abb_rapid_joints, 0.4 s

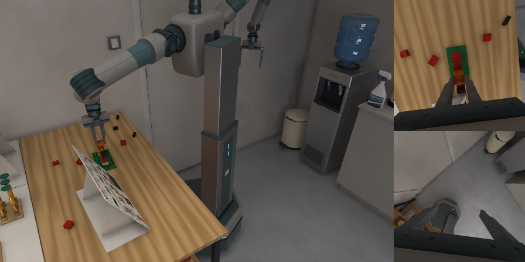R joints 35 145 -119 141 66 -18 73, -43 -538 326, 0 0 -100, -95 -31 0, 128. L joints 10 84 -51 121 -119 59 13, 332 497 139, 0 0 -100, -49 -87 0, 30. Torso joints 931. Base. Camera -820 1315 1030, 46 -71 -53, -84 -55 0
T_ROB_R: MoveAbsJ [35.2,144.8,-118.7,141.5,66.2,-17.5,72.8], vmax, fine, tool0;
T_ROB_R: g_MoveTo 128.0;
T_ROB_L: MoveAbsJ [9.9,84.4,-50.7,120.7,-118.9,59.3,12.6], vmax, fine, tool0;
T_ROB_L: g_MoveTo 30.3;
Set_torso [930.8];
Set_base [0.0,0.0,0.0];

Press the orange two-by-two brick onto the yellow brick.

T_ROB_L: MoveAbsJ [9.1,82.6,-51.4,118.6,-120.5,58.3,12.3], vmax, fine, tool0;
T_ROB_L: g_MoveTo 0.0;
Set_base [-0.2,0.1,0.0];
